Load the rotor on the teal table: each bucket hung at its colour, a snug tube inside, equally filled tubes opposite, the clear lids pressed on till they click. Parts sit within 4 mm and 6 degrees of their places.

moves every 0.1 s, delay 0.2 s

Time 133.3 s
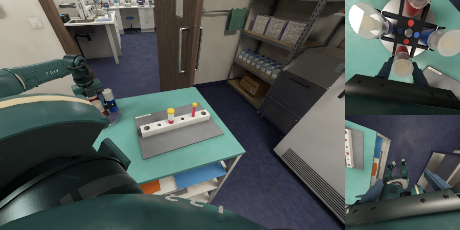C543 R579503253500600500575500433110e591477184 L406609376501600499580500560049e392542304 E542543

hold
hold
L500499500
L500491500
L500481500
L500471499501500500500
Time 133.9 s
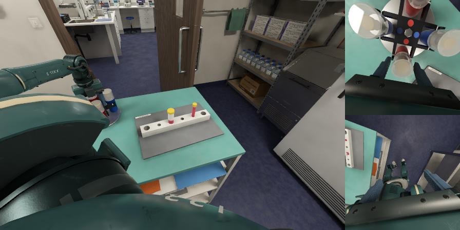C543 R579503253500600500575500433110e591477184 L406608376501600499580500560061e392542304 E542543

L501465497
L504465490e496501491
L508470483e495503489
L512478475
L515486470
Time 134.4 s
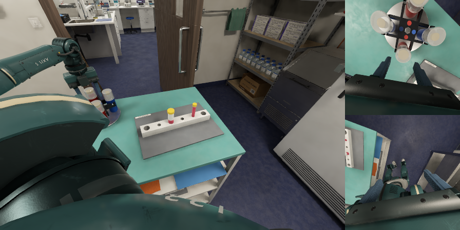C543 R579503253500600500575500433110e591477184 L408592373501600500580499560061e391541301 E542543

L513492473
L510496480
L506499489
hold
hold
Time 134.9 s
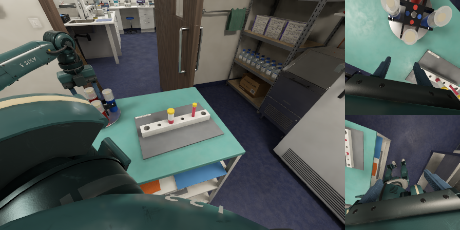C543 R579503253500600500575500433110e591477184 L414586361501600500580500560061e387542292 E542543

hold
hold
hold
hold
hold
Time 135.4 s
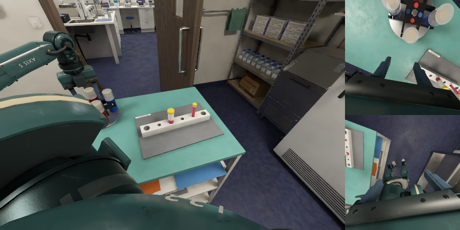C543 R579503253500600500575500433110e591477184 L414586360501600499580500560061e387542291 E542543

hold
hold
hold
hold
hold
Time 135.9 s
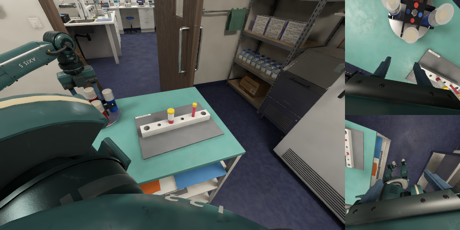C543 R579503253500600500575500433110e591477184 L414586361501600499580500560061e387542291 E542543

done
